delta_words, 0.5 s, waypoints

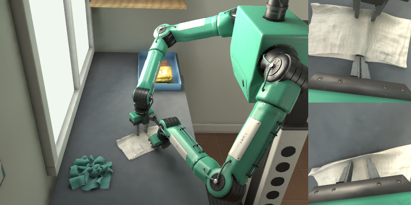R -28 985 1216, 0 100 0, 85 0 52, 35. L 44 985 1108, -24 89 39, 85 0 53, 2. Base. Camera 1782, 2 55 83, 100 -3 0

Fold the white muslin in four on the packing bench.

R down 8 L away 1 close 2 B500500500
